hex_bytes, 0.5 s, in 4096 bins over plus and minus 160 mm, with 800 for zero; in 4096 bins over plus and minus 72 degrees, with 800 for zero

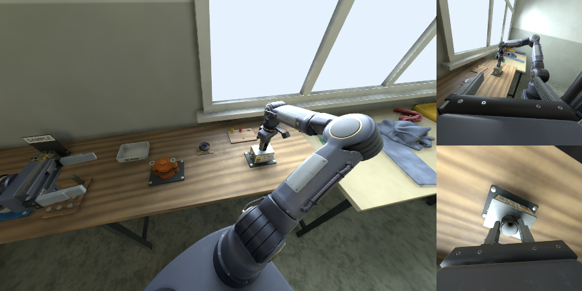R 246 568 540, 0 100 0, -77 0 -64, 38. L -340 314 208, 92 7 39, 39 -12 -91, 110. Base. Camera 675, 0 72 69, 100 0 0

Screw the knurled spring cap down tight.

7FC80080280080080684A800800800800800800000800800800
